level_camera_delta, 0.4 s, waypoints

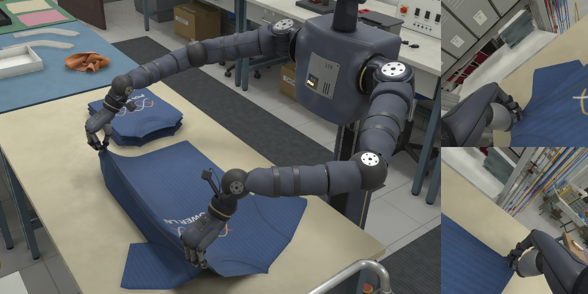R -396 876 1372, 0 100 0, -83 0 -56, 0, tips 15 38 125, 22 50 126, 7 50 126, -12 47 121, -27 49 109. L -57 878 867, 0 100 0, 83 0 56, 0, tips 17 -37 125, 22 -51 126, 3 -46 124, -12 -47 122, -27 -49 109. Base. Camera 1783, 0 54 84, 100 0 0

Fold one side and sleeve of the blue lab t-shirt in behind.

R500494500t506544475i496476487m497487493r500501501l500500500 L500494500500500500500t504458476i496525487m503509495r500500500l500500500
